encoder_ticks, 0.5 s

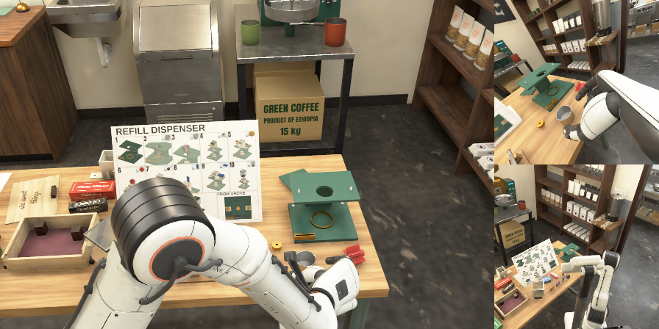R joints 23 26 126 -44 -48 103, 663 -46 75, 39 68 -63, 87 -50 -1, 48, tips 21 19 176, 22 114 178, 9 62 106, -14 57 94, -30 55 84. Torso joints 531. Base. Camera 22 -391 940, 61 52 -61, 63 -77 -3
2313,2346,3487,1546,1505,3224,48,21,19,176,22,114,178,9,62,106,-14,57,94,-30,55,84,531,0,0,2048

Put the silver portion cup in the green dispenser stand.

2296,2370,3472,1573,1507,3208,48,21,19,176,22,115,178,9,62,105,-14,57,94,-30,56,84,531,0,0,2048
